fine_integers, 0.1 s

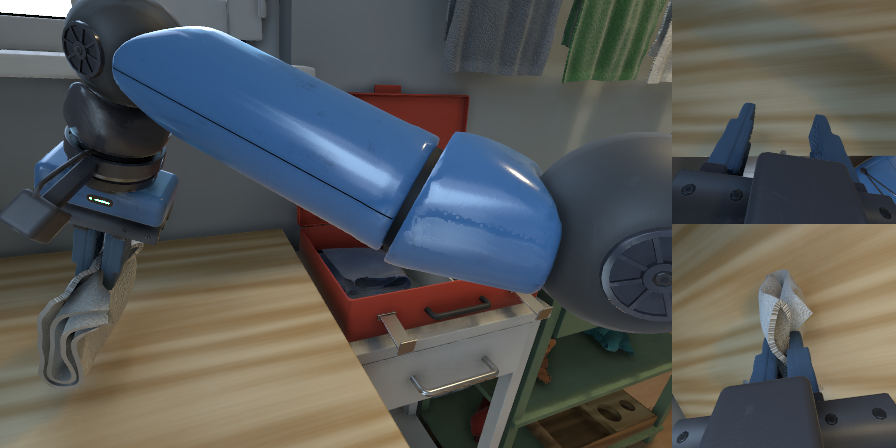R 747 4 895, 40 10 -91, -60 -72 -35, 12. L 498 197 880, 56 -16 -81, -62 -73 -29, 55. Base. Camera 365 110 1103, 57 -71 -41, -76 -64 5
74703,377,89486,-26573,10319,-5070,1168,49783,19733,87990,-26962,11300,-9393,5509,0,0,0

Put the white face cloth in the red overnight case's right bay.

72962,-3204,90955,-26279,12177,-5261,650,49779,19677,88003,-26961,11301,-9392,5509,0,0,-2
